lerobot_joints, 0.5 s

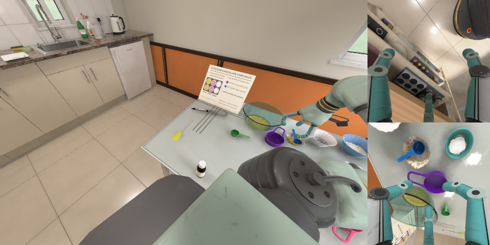R joints 107 135 -86 102 122 -117 -74, 57 -699 121, 19 -11 -97, 21 98 -7, 66, tips 0 -45 146, 34 20 142, -33 19 140. L joints 93 132 -82 114 -131 124 -152, 66 622 141, 0 0 -100, -1 -100 0, 142, tips 0 82 147, 71 -41 147, -71 -41 147. Torso joints 270. Base. Head -40 45. Camera 82 -53 548, 54 -46 -70, -64 -77 0
{"right_j1.pos": 106.6, "right_j2.pos": 135.2, "right_j3.pos": -85.6, "right_j4.pos": 101.9, "right_j5.pos": 121.7, "right_j6.pos": -116.9, "right_j7.pos": -74.0, "right_grip.pos": 47, "right_thumb_x.pos": 0.0, "right_thumb_y.pos": -45.3, "right_thumb_z.pos": 145.8, "right_index_x.pos": 34.3, "right_index_y.pos": 20.1, "right_index_z.pos": 142.3, "right_middle_x.pos": -33.2, "right_middle_y.pos": 19.3, "right_middle_z.pos": 140.3, "left_j1.pos": 93.0, "left_j2.pos": 132.3, "left_j3.pos": -82.1, "left_j4.pos": 113.9, "left_j5.pos": -131.2, "left_j6.pos": 124.3, "left_j7.pos": -152.3, "left_grip.pos": 100, "left_thumb_x.pos": 0.0, "left_thumb_y.pos": 82.0, "left_thumb_z.pos": 146.6, "left_index_x.pos": 71.1, "left_index_y.pos": -41.0, "left_index_z.pos": 146.5, "left_middle_x.pos": -71.1, "left_middle_y.pos": -41.0, "left_middle_z.pos": 146.5, "t1.pos": 270.0, "forward.pos": 0.0, "left.pos": 0.0, "turn_left.pos": 0.0, "pan.pos": -40.0, "tilt.pos": 44.7}

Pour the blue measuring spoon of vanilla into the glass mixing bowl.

{"right_j1.pos": 103.6, "right_j2.pos": 131.7, "right_j3.pos": -86.5, "right_j4.pos": 91.9, "right_j5.pos": 118.4, "right_j6.pos": -111.2, "right_j7.pos": -59.4, "right_grip.pos": 22, "right_thumb_x.pos": 0.0, "right_thumb_y.pos": -27.3, "right_thumb_z.pos": 132.8, "right_index_x.pos": 20.2, "right_index_y.pos": 11.6, "right_index_z.pos": 132.2, "right_middle_x.pos": -19.1, "right_middle_y.pos": 10.7, "right_middle_z.pos": 131.9, "left_j1.pos": 93.0, "left_j2.pos": 132.3, "left_j3.pos": -82.1, "left_j4.pos": 113.9, "left_j5.pos": -131.3, "left_j6.pos": 124.3, "left_j7.pos": -152.2, "left_grip.pos": 100, "left_thumb_x.pos": 0.0, "left_thumb_y.pos": 82.0, "left_thumb_z.pos": 146.6, "left_index_x.pos": 71.1, "left_index_y.pos": -41.0, "left_index_z.pos": 146.5, "left_middle_x.pos": -71.1, "left_middle_y.pos": -41.0, "left_middle_z.pos": 146.5, "t1.pos": 270.2, "forward.pos": 0.0, "left.pos": 0.0, "turn_left.pos": 0.0, "pan.pos": -39.9, "tilt.pos": 44.7}
